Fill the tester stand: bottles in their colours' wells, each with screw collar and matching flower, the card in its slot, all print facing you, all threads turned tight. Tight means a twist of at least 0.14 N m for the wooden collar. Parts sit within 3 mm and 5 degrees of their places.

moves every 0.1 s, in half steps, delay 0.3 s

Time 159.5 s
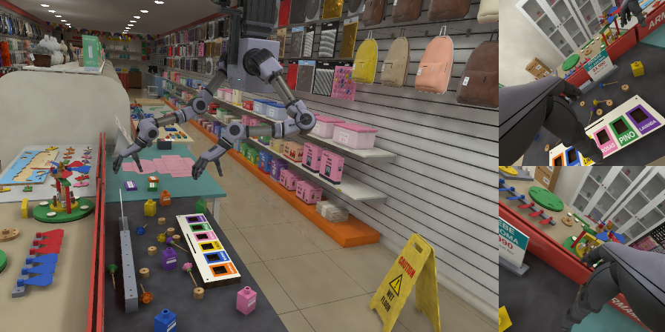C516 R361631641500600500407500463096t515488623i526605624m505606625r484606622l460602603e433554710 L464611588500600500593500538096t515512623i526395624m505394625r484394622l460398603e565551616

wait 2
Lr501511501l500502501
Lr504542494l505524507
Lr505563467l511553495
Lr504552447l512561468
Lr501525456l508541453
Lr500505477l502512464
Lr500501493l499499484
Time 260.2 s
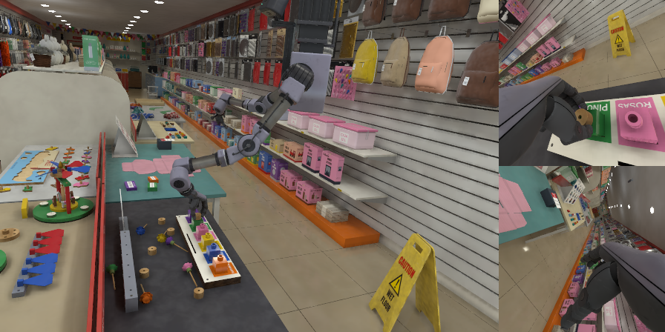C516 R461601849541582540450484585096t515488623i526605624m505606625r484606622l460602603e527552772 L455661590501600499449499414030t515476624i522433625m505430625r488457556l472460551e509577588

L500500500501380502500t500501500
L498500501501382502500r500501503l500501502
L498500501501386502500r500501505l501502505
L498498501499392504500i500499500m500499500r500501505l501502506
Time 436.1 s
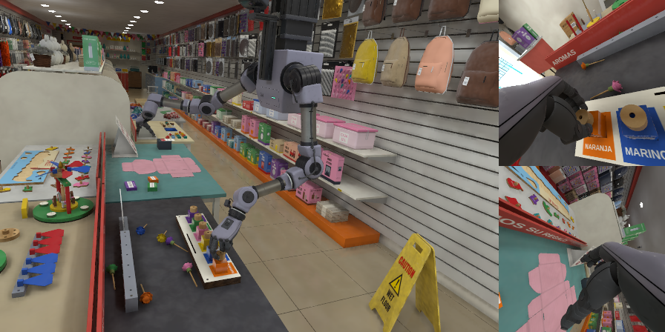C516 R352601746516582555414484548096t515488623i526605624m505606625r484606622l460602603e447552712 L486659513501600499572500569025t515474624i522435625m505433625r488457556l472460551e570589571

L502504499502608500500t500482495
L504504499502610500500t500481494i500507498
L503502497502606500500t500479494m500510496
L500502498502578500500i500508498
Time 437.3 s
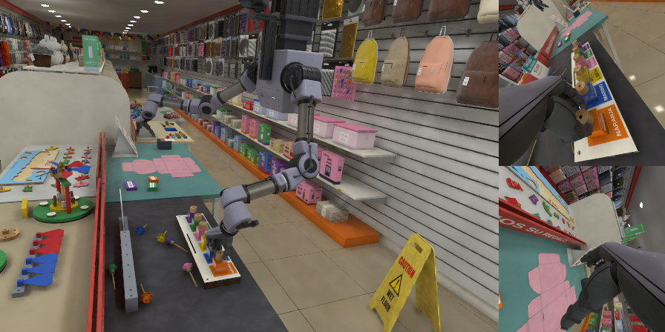C516 R352601745516582555414484548096t515488623i526605624m505606625r484606622l460602603e448552712 L487659513500600499554500416025t516473624i522435625m505433625r488457556l472460551e555581538

L499504498499614498500
L496502499499616498500
L496502499499602498500
L496502501500560498500
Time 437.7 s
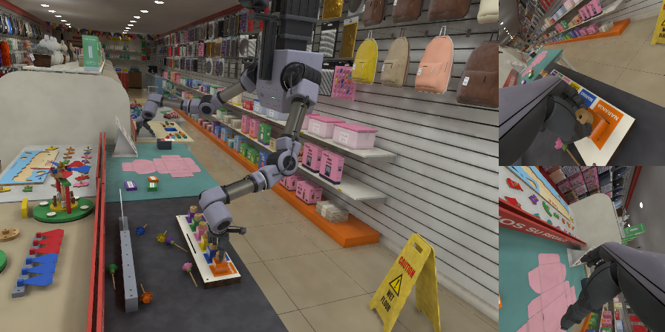C516 R352601745516582556414484548096t515488623i526605624m505606625r484606622l460602603e448552712 L487660512499600500490500401025t515473624i522434625m505432625r488457556l472460551e532578539

hold
L500502500498504500500
L498502501
hold
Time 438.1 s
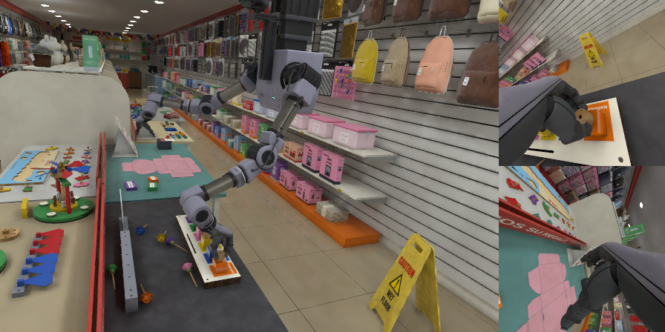C516 R352601746516582556414484548096t515488623i526605624m505606625r484606622l460602603e448552712 L487659512500600501430500429025t515473624i522435625m505432625r488457556l472460551e517575545

L498502501500498500500t500488497i500505499m500508498
L497502503500494500500t500497500i500501500m500502500
L497500505500478500500t500501500i500499500m500499500
L499502506500436502500
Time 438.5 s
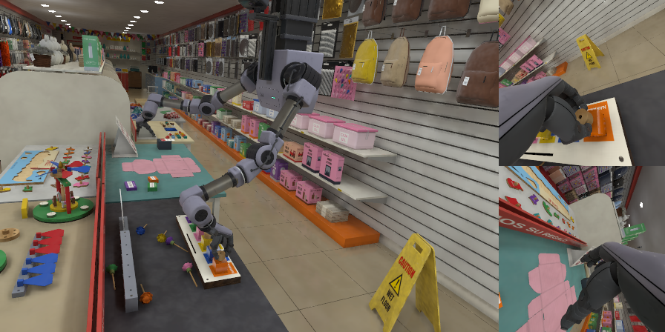C516 R352601745516582555414484548096t515488623i526605624m505606625r484606622l460602603e448552712 L487659511500600500428500430025t515473624i522435625m505432625r488457556l472460551e517575545

L500502502500400502500i500499500m500499500
L502500500500384500500t500500499i500499500
L500498502502382500500t500503500i500497500m500497500
L500498502501380502500t501505500i501493499m500496499r500501504l500501503
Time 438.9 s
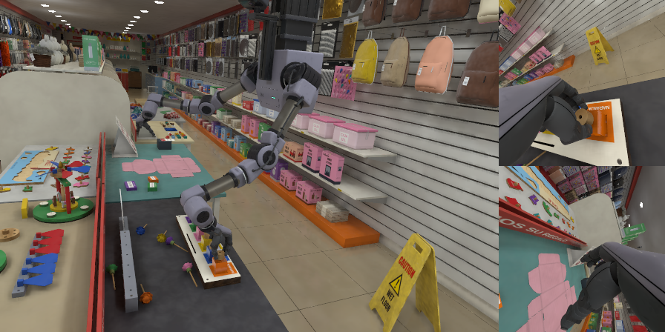C516 R352601746516582555414484548096t515488623i526605624m505606625r484606622l460602603e448552712 L486660512500600500445499416029t514476624i522433625m505431625r488457556l472460551e520575543

L500498500501380502500i501493500m500496500r500503506l501502505
L500500502501382502500t501502501i500497500m500498500r500503507l501502506
L499500504501384502500r500501506l500501505
L499498504501382504500r500500504
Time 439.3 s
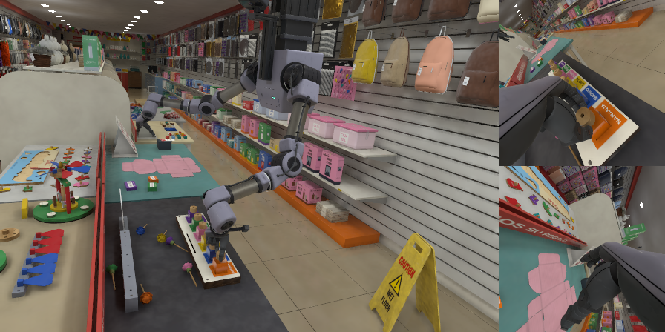C516 R352601746516582555414484548096t515488623i526605624m505606625r484606622l460602603e447552712 L486660512501600499528498404035t514478624i523429625m505428625r488458556l472460552e544580538

L500498502501384504500r500500503l500500502
L498498501499390504500
L498498500500396502500r500500501
L498498501500398502500
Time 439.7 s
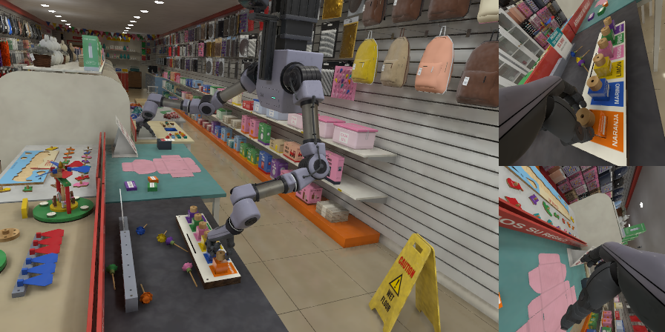C516 R352601745516582555414484548096t515488623i526605624m505606625r484606622l460602603e447552712 L486660512502600500592498460039t515480625i523426625m505426625r489460564l473462558e568582544

L498500500498402501500
L498500501498402501500
L498500500498396500500
L498500500498392500500
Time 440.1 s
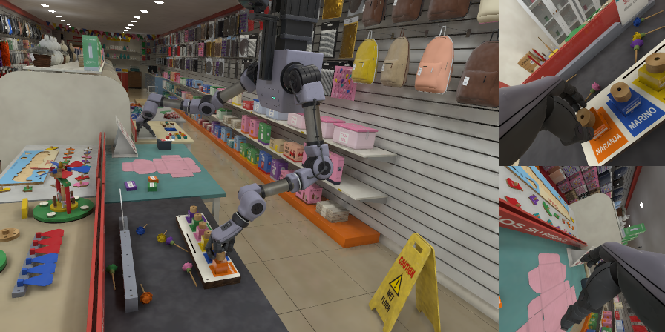C516 R352601745516582555414484548096t515488623i526605624m505606625r484606622l460602603e448552712 L486659512501600501593499537039t515480625i523426625m505426625r489460566l473462559e574586561

L496500499498386500500
L499500498498382500500
L499498498498380500500
L500498498499384498500
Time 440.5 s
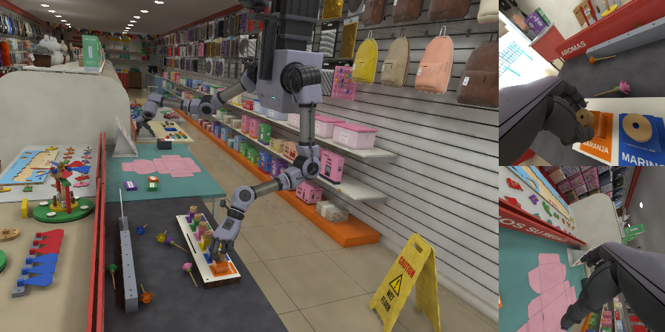C516 R352601746516582555414484548096t515488623i526605624m505606625r484606622l460602603e448552712 L486660512500600501542499591039t515480625i523426625m505426625r489460566l473462559e564590575

L500498498499384498500
L500498498499380498500
L500498498500380498500
L502498499500380498500
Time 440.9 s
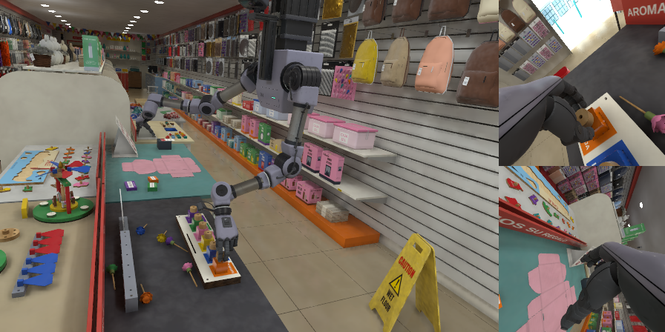C516 R352601746516582556414484548096t515488623i526605624m505606625r484606622l460602603e448552712 L486660512499600501459499591039t515480625i523426625m505426625r489460566l473462559e544590575

L502498499500382498500
L502496500502398499500
L500496500503444497500
L502498500
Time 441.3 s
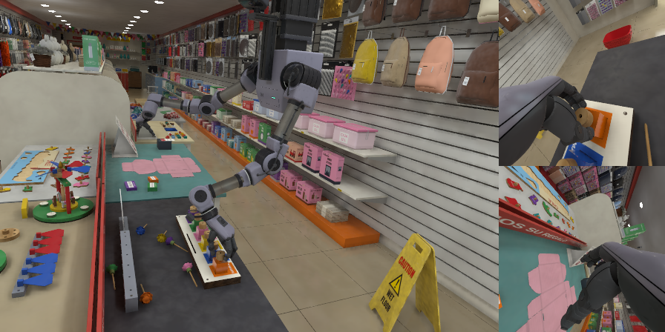C516 R352601745516582555414484548096t515488623i526605624m505606625r484606622l460602603e448552712 L486660512499600500404499527039t515480625i523426625m505426625r489460566l473462559e524584564

hold
L502500499500500500500
L500500498
L500500500500502500500t500496500i500503500m500503500
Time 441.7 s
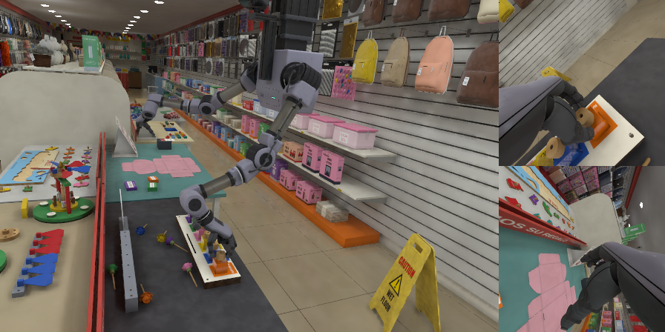C516 R352601745516582555414484548096t515488623i526605624m505606625r484606622l460602603e448552712 L486659512500600500402500481039t515480625i523426625m505426625r489460566l473462559e517579555

L500500500500506500500t500494500i500505500m500505500
L500500500500508500500m500505500
L500500500500510500500t500495500i500505500m500505500
L500500500500528500500t500496499i500501500m500501500
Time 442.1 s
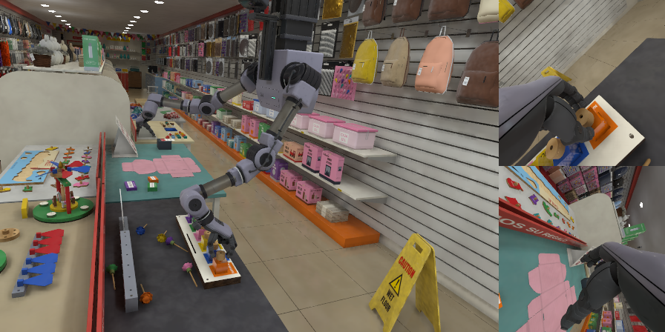C516 R352601745516582555414484548096t515488623i526605624m505606625r484606622l460602603e448552712 L487659512500600500402500481038t515480625i523427625m505427625r489460566l473462559e517579555

L500502500500568500500t501483495i499507498m500507497r500500498l500500499
L500504502500600500500t502471490i499513496m500513495r500500497l500500497
L500502502500612500500t502471489i499514496m500514494
L500502502498614501500t502472490i499514496m500515494r500500497
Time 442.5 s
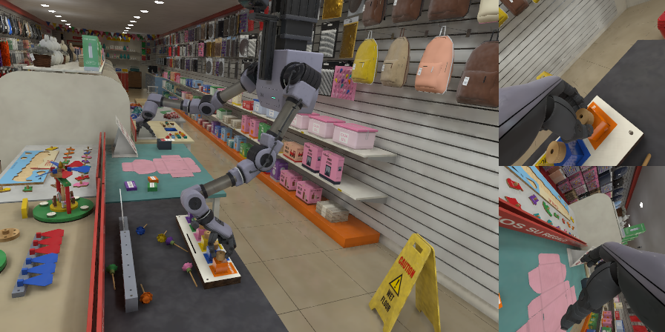C516 R352601745516582555414484548096t515488623i526605624m505606625r484606622l460602603e447552712 L486659512500600500400500493029t515475625i522432625m505431626r489460566l473462559e518580557

L500502502498618501500r500500497l500500498
L501502502498618500500t503474491m500515495l500500498
L502502500500618500500t502475492i499511497m500513496r500500497l500500498
L502502500500620502500t502477493m500512496l500499498
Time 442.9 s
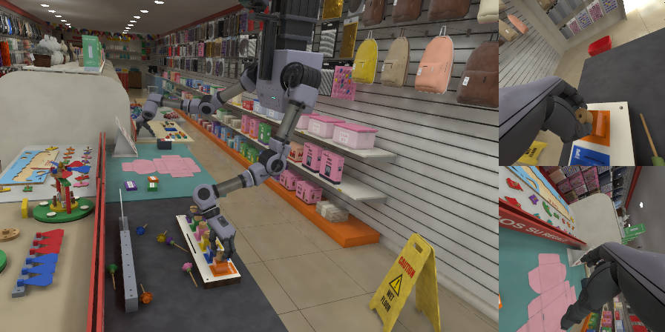C516 R352601745516582555414484548096t515488623i526605624m505606625r484606622l460602603e447552712 L486660512500600501424500565025t515472624i522433625m505431625r489460563l473462556e532587570

L502502500500618502500t502479493i499509497m500511496r500499497l500499498
L502502500500616502500t502481494i499508498m500510496l500499498
L502502500500606502500t502482495m500510497r500499498l500499498
L500502498500602502500t502480494r500499498
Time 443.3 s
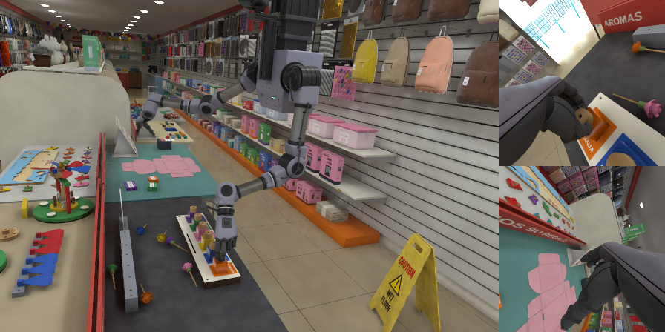C516 R352601746516582555414484548096t515488623i526605624m505606625r484606622l460602603e447552712 L486660512501600501501499600026t515473624i522434625m505432625r489460559l473462554e554590577

L500502498500600502500t502478494m500510497r500499499l500499499
L500502498501598502500t501478493r500498499
L500502498501596502500
L500502498502598500500
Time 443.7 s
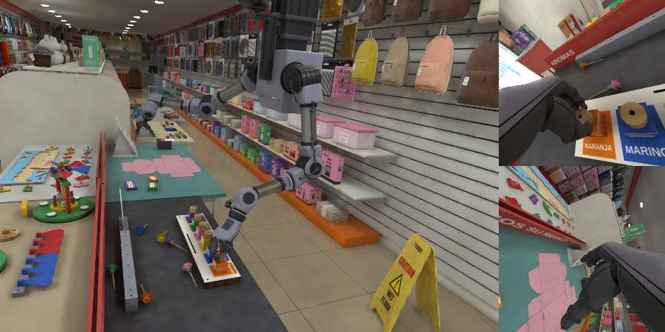C516 R352601746516582555414484548096t515488623i526605624m505606625r484606622l460602603e447552712 L486660513501600500574499568026t515474624i522434625m505432625r488459557l472461552e570588570

L499502498502604500500
L499502498502612500500
L499502498502614500500
L499502498502618500500
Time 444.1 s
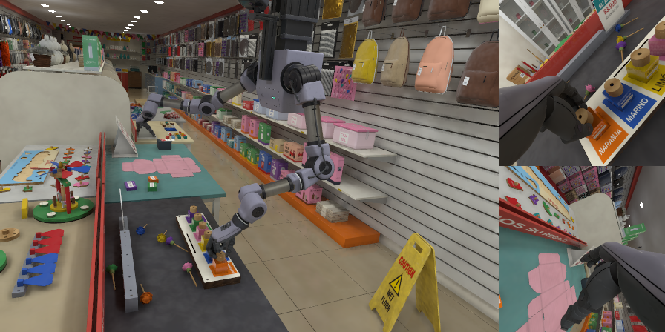C516 R352601746516582555414484548096t515488623i526605624m505606625r484606622l460602603e447552712 L487660513501600499600499502026t516474624i522434625m505432625r488457556l472460551e574584553

L499502498502618499500
L499504498502618499500
L498504500502618499500
L498502501500618498500
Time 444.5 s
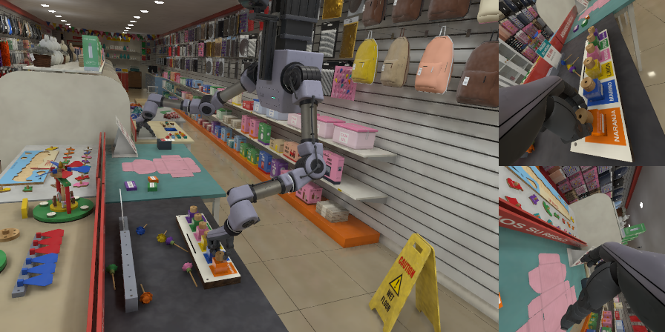C516 R352601745516582555414484548096t515488623i526605624m505606625r484606622l460602603e448552712 L487660512500600498568499427026t516473624i522433625m505432625r488457556l472460551e559581540

L498502501501616496500i499510498m500511496
L498502501501616496500
L495500503500598498500
L497500505499554498500
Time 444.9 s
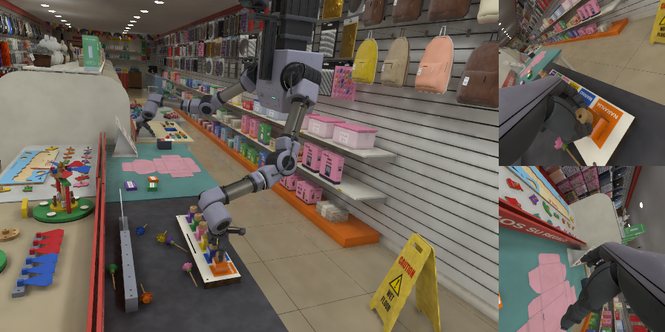C516 R352601745516582555414484548096t515488623i526605624m505606625r484606622l460602603e448552712 L487660512499600499488499401026t516473624i522433625m505432625r488457556l472460551e532578539

L499502504499518498500
L500502502t500480494i499509497
L500502502500500500500
Lt500488497i500505499m500506498
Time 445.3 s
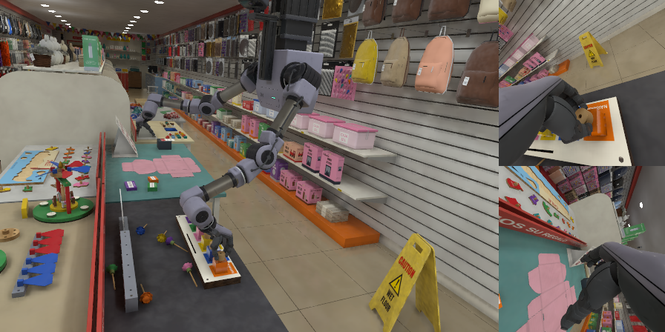C516 R352601745516582556414484548096t515488623i526605624m505606625r484606622l460602603e448552712 L487660512500600500430500429026t515473624i522433625m505432625r488457556l472460551e516575545

L500500502500494500500t501498500i500501500m500501500
L500500502500474500500t501500500i500499500m500499500
L500500502500432500500t501501500
L500500502500398500500i500499500m500499500
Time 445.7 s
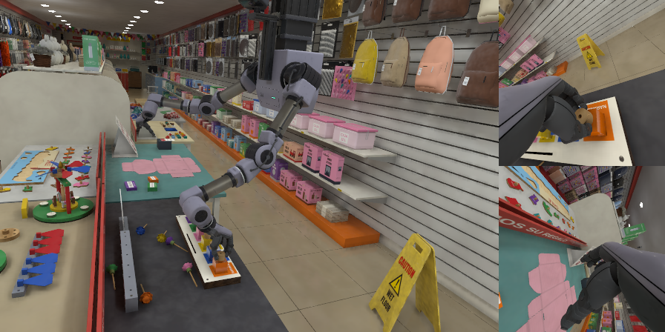C516 R352601745516582555414484548096t515488623i526605624m505606625r484606622l460602603e448552712 L487660512500600500429500430026t515473624i522433625m505432625r488457556l472460551e516575545

L500500500500384500500t500501500i500499500m500499500
L500500502501384502500t500503500i500496500m500496500
L500498502501382502500t500505500i500495500r500502504l500501503
L502498500501384502500t500505500r500501505l501502505
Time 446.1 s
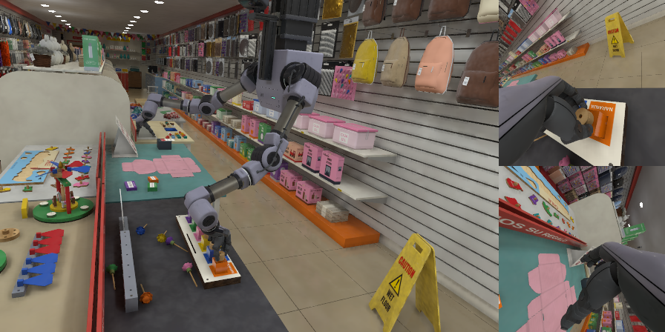C516 R352601745516582555414484548096t515488623i526605624m505606625r484606622l460602603e448552712 L487660512500600499467499405030t515476624i522431625m505430625r488457556l472460551e524576541

L500500502501384502500t500502500i500498500r500501505l501502506
L500500502501382502500r500501506l500501505
L500500502499384504500
L500498500499386504500r500501504l500500502
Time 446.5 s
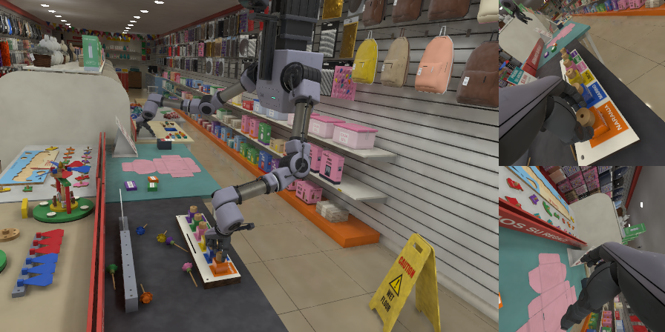C516 R352601745516582555414484548096t515488623i526605624m505606625r484606622l460602603e447552712 L486660512501600499550498413039t515480624i523426625m505426625r488458559l473461554e551581538

L500498502499390504500
L498498500498396501500
L496500501498400501500
L496500501498402501500
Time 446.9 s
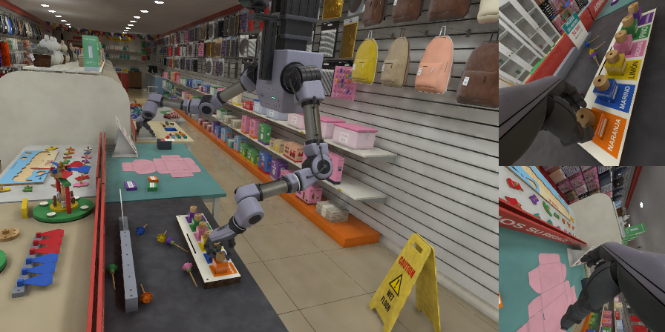C516 R352601745516582555414484548096t515488623i526605624m505606625r484606622l460602603e447552712 L487660512501600500598499482040t515480624i523426625m505426625r489459565l473462559e572583548

L498500500498400501500
L499500498498396500500
L498500500498392500500
L498498500496388499500
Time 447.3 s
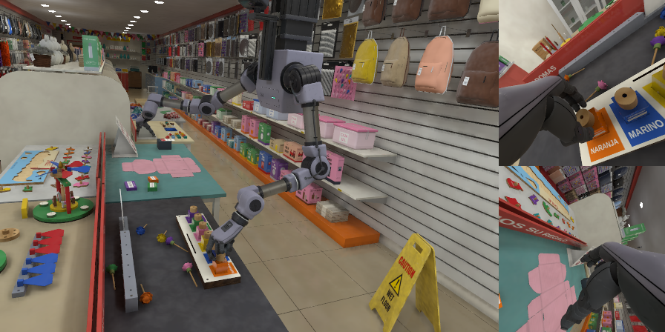C516 R352601746516582555414484548096t515488623i526605624m505606625r484606622l460602603e448552712 L486660512500600501584499554040t515480624i523426625m505426625r489460566l473462559e572588566

L499498498497382497500
L499498498499380498500
L499498498499382498500
L500498498499384498500
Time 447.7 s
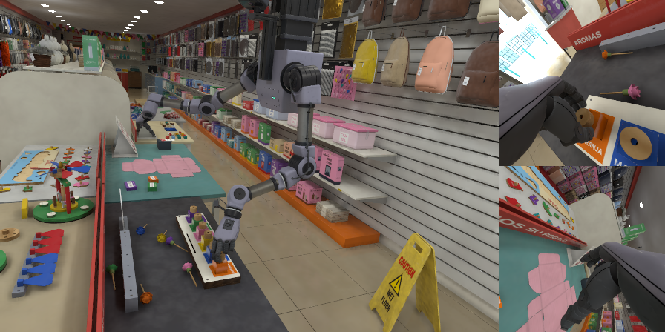C516 R352601746516582556414484548096t515488623i526605624m505606625r484606622l460602603e448552712 L486660512499600501520499598040t515480624i523426625m505426625r489460566l473462559e559590576

L500498498499380498500
L500498498500384498500
L502498499500382498500
L502496499503384497500
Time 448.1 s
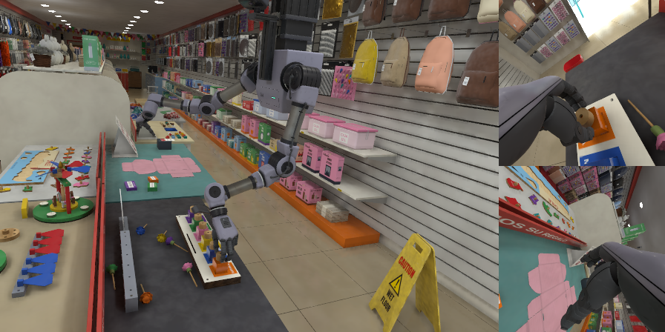C516 R352601746516582556414484548096t515488623i526605624m505606625r484606622l460602603e448552712 L486660512499600500437499578040t515480624i523426625m505426625r489460566l473462559e538589573

L502496499503404497500
L500496498500446498500
hold
L501500502
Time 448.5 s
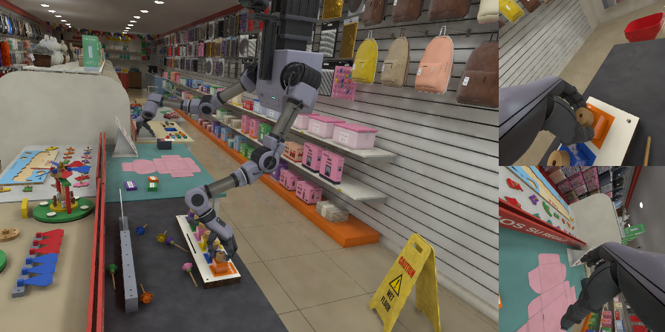C516 R352601745516582555414484548096t515488623i526605624m505606625r484606622l460602603e448552712 L486661512499600499400499504040t515480624i523426625m505426625r489460566l473462559e520581560

hold
L500498498502502500500t500497500i500503500m500503500
L500500500502506500500t500495500i500505500m500505500
L500500500500510500500t500495500m500505500
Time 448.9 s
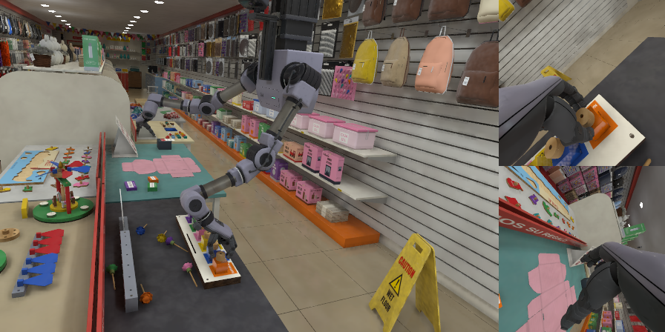C516 R352601746516582555414484548096t515488623i526605624m505606625r484606622l460602603e448552712 L487660512500600499402500480040t515480624i523426625m505426625r489460566l473462559e517579555

L500500500500512500500t500496500i500505500m500505500
L500502500500530500500t500496500i500504500m500505500
L500502500498570500500t500495499i500502500m500502499
L500502502500604500500t501482495i499507498m500508497r500500498l500500498
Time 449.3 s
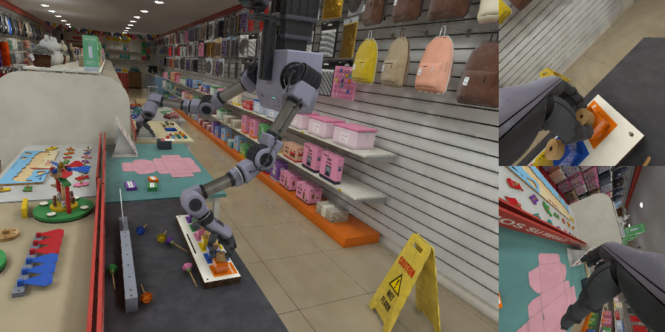C516 R352601745516582555414484548096t515488623i526605624m505606625r484606622l460602603e448552712 L486660512500600500401500484031t515476624i523430625m505430625r489460566l473462559e517579556

L500504502500616500500t502471490i499513496m500513494r500500497
L500502502498616500500l500500497
L500502502498616500500i499513496m500515494r500500497
L502502500498616500500t502474491m500514495r500500497l500500498
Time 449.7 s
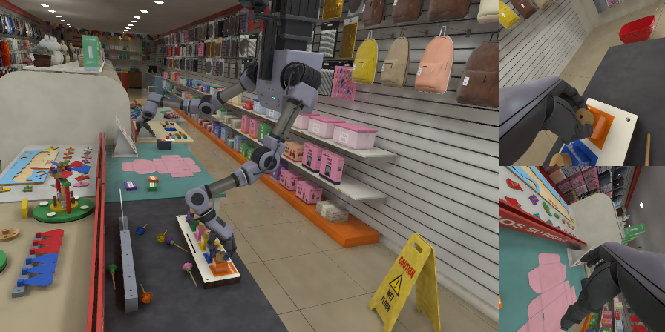C516 R352601746516582555414484548096t515488623i526605624m505606625r484606622l460602603e447552712 L486660512499600501405499531027t516474624i522433625m505432625r489460565l473462559e524584564

L502502500498616501500t502476492i499512497l500500498
L502502500500618502500t502477492i499511497m500512495r500500497l500500498
L502502500500618502500t502478493i499509497m500512496l500499498
L502502500500612502500t502480494i499508498m500511497r500499497l500499498
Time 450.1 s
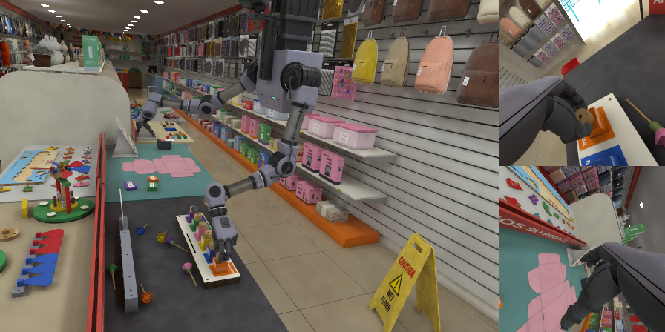C516 R352601746516582555414484548096t515488623i526605624m505606625r484606622l460602603e447552712 L486660512501600501461499592025t515473624i522434625m505432625r489459561l473462556e543590575

L502502500500608502500t502480494m500510497l500499498
L500502498500604502500t502481495r500499498l500499498
L500502498500598502500m500509497r500499499
L500502498501598502500t501482495i499507498r500499499l500499499
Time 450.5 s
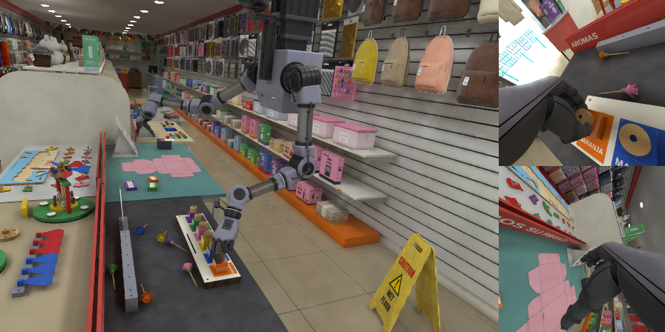C516 R352601746516582555414484548096t515488623i526605624m505606625r484606622l460602603e447552712 L486661513501600500544499590025t515474624i522434625m505433625r488459558l473462553e564590575

L500502498501600502500t501482495m500508497r500499499l500499499
L500502498502602500500i500506498
L499502498502606500500
L499502498502608500500t500480494i499508498m500509497
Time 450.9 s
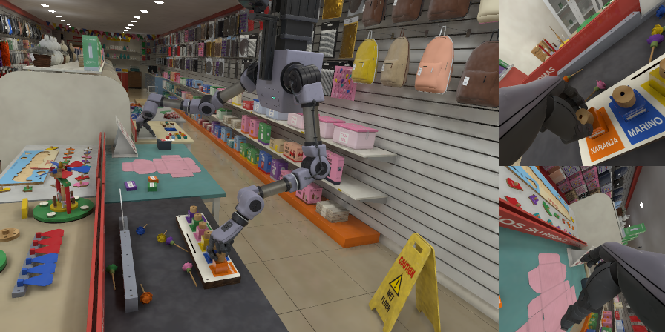C516 R352601746516582555414484548096t515488623i526605624m505606625r484606622l460602603e447552712 L486661513501600500593499536026t516474624i522434625m505433625r488458556l472461551e573587562

L499502498502614500500t500478493i499509498m500510497
L499502498502616500500t500477493
L499502498502616500500t500476492i499510497m500511496
L499502498502616499500t500477493
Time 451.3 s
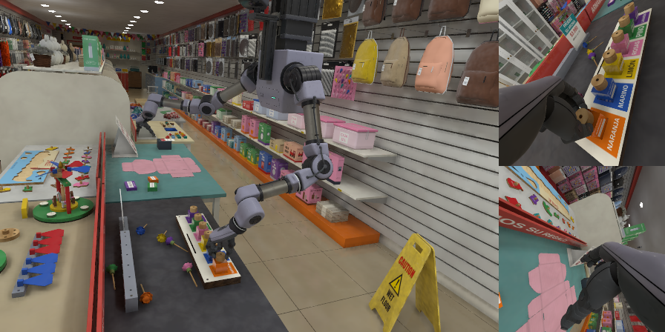C516 R352601745516582555414484548096t515488623i526605624m505606625r484606622l460602603e448552712 L487661513501600499592499460026t516474624i522434625m505433625r488457556l472460551e568582544

L498502500503618497500
L498502500501616496500
L498502501500618498500t501479494i499510498
L498502501500618498500
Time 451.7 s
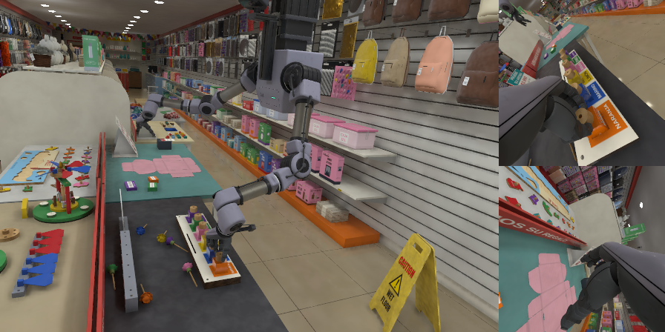C516 R352601745516582556414484548096t515488623i526605624m505606625r484606622l460602603e448552712 L487661512499600499529499404025t516473624i522434625m505432625r488457556l472460551e544580538

L495502503500596498500
L497500503499552498500
Lt501481494i499509497m500510496
Lt501482495i499508498
